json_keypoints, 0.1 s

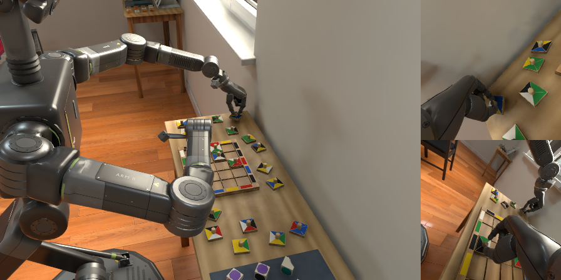R 417 78 48, 0 0 -100, 16 99 0, 8, tips 15 30 125, 15 63 126, 6 44 66, -10 42 58, -22 41 53. L 646 367 39, 0 0 -100, -97 25 0, 1, tips 15 -35 124, 16 -58 126, 6 -44 71, -10 -40 63, -21 -40 57. Base. Camera 275 -806 781, 17 79 -58, 97 -22 -1
{"right": {"points": [416.8, 77.6, 168.5, 414.8, 64.0, 48.4, 419.4, 91.8, 48.5], "thumb": [14.5, 30.3, 124.6], "index": [15.2, 63.0, 125.6], "middle": [6.1, 44.1, 65.8], "ring": [-9.6, 42.0, 57.7], "little": [-21.9, 40.8, 52.6]}, "left": {"points": [645.9, 367.2, 159.3, 636.1, 369.5, 39.3, 656.1, 364.3, 39.4], "thumb": [15.0, -35.2, 124.5], "index": [16.2, -57.8, 126.1], "middle": [6.5, -43.9, 70.8], "ring": [-10.0, -40.3, 62.9], "little": [-21.0, -39.5, 56.8]}, "base": [0.0, 0.0, 0.000]}

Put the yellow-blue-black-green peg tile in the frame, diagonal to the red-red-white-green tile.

{"right": {"points": [418.3, 60.4, 187.6, 416.9, 45.2, 67.6, 419.8, 76.0, 67.6], "thumb": [14.6, 28.2, 124.6], "index": [14.8, 65.3, 125.6], "middle": [6.0, 43.2, 70.1], "ring": [-9.6, 39.9, 62.8], "little": [-20.8, 38.8, 57.3]}, "left": {"points": [630.9, 346.5, 182.0, 620.9, 348.0, 62.0, 641.0, 344.1, 62.0], "thumb": [15.9, -45.0, 122.1], "index": [17.8, -47.6, 123.2], "middle": [6.5, -43.9, 68.1], "ring": [-10.0, -40.4, 60.3], "little": [-20.8, -39.4, 56.0]}, "base": [0.1, 0.0, 0.000]}
